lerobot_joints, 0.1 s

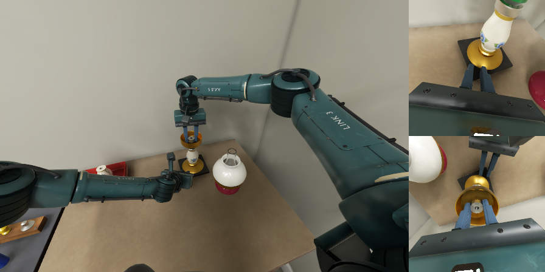R joints 101 22 -110 62 -73 81 48, 587 -160 167, -1 0 -100, 18 98 0, 27. L joints 84 2 -124 84 16 -41 -78, 542 -109 27, 67 -44 -60, -55 -84 0, 16. Torso joints 340. Base. Camera 110 -31 534, 76 -29 -59, -36 -93 0
{"right_j1.pos": 101.1, "right_j2.pos": 21.6, "right_j3.pos": -110.1, "right_j4.pos": 62.2, "right_j5.pos": -72.9, "right_j6.pos": 81.4, "right_j7.pos": 47.9, "right_grip.pos": 24, "left_j1.pos": 84.1, "left_j2.pos": 2.3, "left_j3.pos": -123.9, "left_j4.pos": 83.6, "left_j5.pos": 16.0, "left_j6.pos": -41.0, "left_j7.pos": -77.6, "left_grip.pos": 14, "t1.pos": 340.1, "forward.pos": 0.0, "left.pos": 0.0, "turn_left.pos": 0.0}

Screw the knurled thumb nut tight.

{"right_j1.pos": 101.9, "right_j2.pos": 20.9, "right_j3.pos": -111.7, "right_j4.pos": 61.6, "right_j5.pos": -72.0, "right_j6.pos": 80.8, "right_j7.pos": 75.6, "right_grip.pos": 14, "left_j1.pos": 84.0, "left_j2.pos": 2.1, "left_j3.pos": -124.2, "left_j4.pos": 83.2, "left_j5.pos": 16.6, "left_j6.pos": -40.5, "left_j7.pos": -77.9, "left_grip.pos": 14, "t1.pos": 339.8, "forward.pos": 0.0, "left.pos": 0.0, "turn_left.pos": 0.0}
